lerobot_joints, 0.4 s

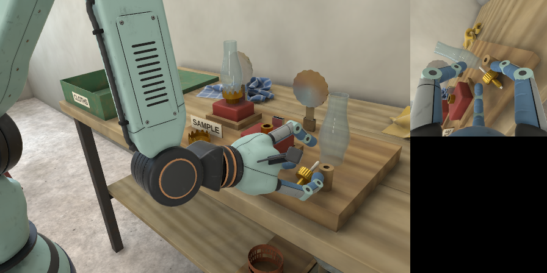R joints 43 21 143 140 72 9, 418 -228 88, 95 -10 -29, -29 -2 -96, 51, tips 0 -33 146, 29 17 146, -29 17 146. Torso joints 144. Base. Camera 47 -516 370, 48 76 -44, 82 -56 -8
{"j1.pos": 43.1, "j2.pos": 20.7, "j3.pos": 143.5, "j4.pos": 140.4, "j5.pos": 72.2, "j6.pos": 8.6, "grip.pos": 36, "thumb_x.pos": 0.0, "thumb_y.pos": -33.3, "thumb_z.pos": 146.4, "index_x.pos": 29.1, "index_y.pos": 16.9, "index_z.pos": 146.3, "middle_x.pos": -28.5, "middle_y.pos": 16.7, "middle_z.pos": 146.3, "t1.pos": 144.2, "forward.pos": 0.0, "left.pos": 0.0, "turn_left.pos": 0.0}

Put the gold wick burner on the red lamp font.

{"j1.pos": 42.2, "j2.pos": 23.6, "j3.pos": 142.8, "j4.pos": 142.0, "j5.pos": 73.6, "j6.pos": 6.7, "grip.pos": 36, "thumb_x.pos": 0.0, "thumb_y.pos": -33.1, "thumb_z.pos": 146.3, "index_x.pos": 29.4, "index_y.pos": 17.0, "index_z.pos": 146.3, "middle_x.pos": -28.9, "middle_y.pos": 16.9, "middle_z.pos": 146.3, "t1.pos": 144.2, "forward.pos": 0.0, "left.pos": -0.2, "turn_left.pos": 0.0}
